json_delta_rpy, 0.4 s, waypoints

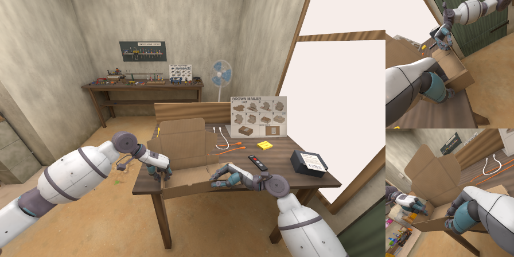R 636 -96 878, -18 91 -38, 98 19 -2, 0, tips 21 45 153, 29 62 154, 5 62 154. L 663 149 866, 1 0 -100, -18 98 -1, 0, tips 24 -51 152, 24 -78 152, 9 -57 75. Base. Head 0 31. Camera 222 -1 1414, 85 0 -52, 0 -100 0

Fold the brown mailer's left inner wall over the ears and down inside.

{"right": {"position": {"x": 1.7, "y": 2.5, "z": -1.7}, "rotation": {"roll": -0.1, "pitch": 0.2, "yaw": 0.0}, "thumb": {"thumb_x": 1.6, "thumb_y": 23.1, "thumb_z": -8.1}, "index": {"index_x": -0.7, "index_y": -10.2, "index_z": -5.2}, "middle": {"middle_x": 1.1, "middle_y": -10.0, "middle_z": -5.8}}, "left": {"position": {"x": -1.3, "y": 0.8, "z": -10.2}, "rotation": {"roll": 0.4, "pitch": 1.1, "yaw": 0.0}, "thumb": {"thumb_x": 0.9, "thumb_y": -20.6, "thumb_z": -8.9}, "index": {"index_x": 2.0, "index_y": 12.1, "index_z": -3.0}, "middle": {"middle_x": 0.0, "middle_y": 1.1, "middle_z": 4.8}}, "base": {"forward": 0.1, "left": -0.1, "turn_left": 0.0}}
